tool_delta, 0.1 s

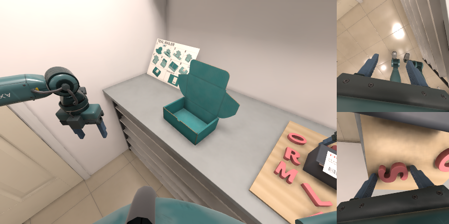R 728 494 320, 11 97 24, -90 -1 44, 82. L -270 368 298, 0 100 -1, 100 0 5, 70. Base. Head -9 41. Camera 1359, 0 66 75, 100 0 0

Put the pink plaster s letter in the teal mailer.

R500500500500500500475 L500500500 B500500500
